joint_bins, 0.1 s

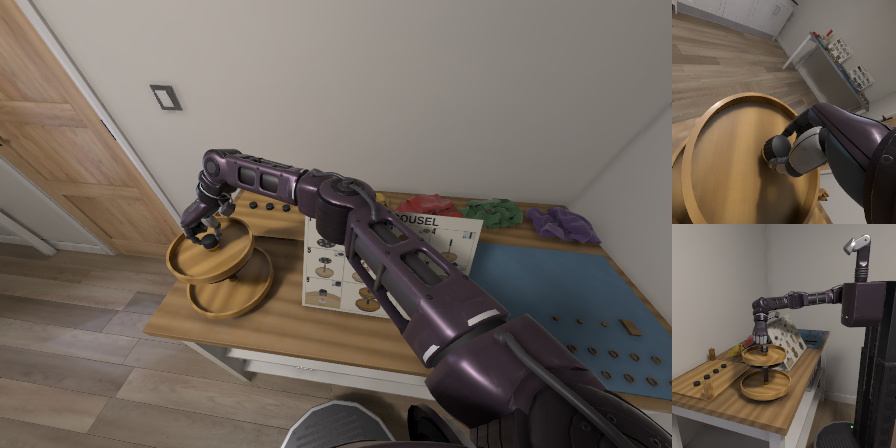R joints 85 -5 -84 47 107 -63 -44, 550 174 217, 0 0 -100, 0 100 0, 16, tips 10 20 105, 13 61 106, 5 37 58, -8 35 52, -18 33 47. Torso joints 748. Base. Head -16 46. Camera 130 -23 630, 67 -19 -72, -28 -96 0

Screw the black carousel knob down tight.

128 128 128 128 128 128 128 61 128 126 128 128 130 128 128 128 128 128 128 128 128 128 128 128 128 128 128 128 128
